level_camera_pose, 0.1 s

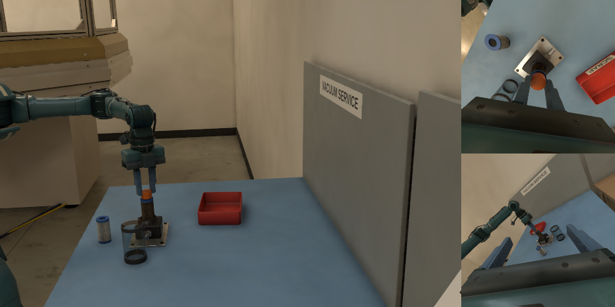R -557 312 988, 91 8 40, 34 40 -85, 110. L -252 454 1249, 0 100 0, 85 0 53, 29. Base. Camera 596, -1 27 96, 100 3 0
R361578497591508540534540415110 L437614562500600500585500553029 B500500500

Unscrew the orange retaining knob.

L437614562500600500549500587019
